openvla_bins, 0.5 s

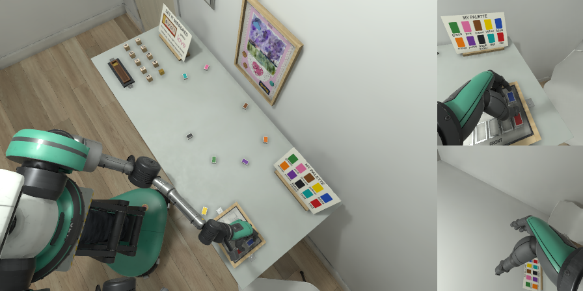R -52 287 368, 76 -65 8, 66 75 -12, 96, tips 15 -12 123, 21 106 124, 4 106 125, -13 107 122, -28 104 102. L 115 376 886, 27 75 61, -80 52 -29, 26, tips 15 -18 125, 15 -75 126, 6 -44 74, -10 -40 66, -22 -39 59. Base. Camera 1004, 3 -35 -94

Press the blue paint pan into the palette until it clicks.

128 128 128 128 128 128 255 128 128 128 128 128 128 128 128 128 128 128 128 128 128 128 121 138 142 119 117 132 68 128 128 128 128 128 128 128 128 128 128 128 128 128 128 128 128 128 128
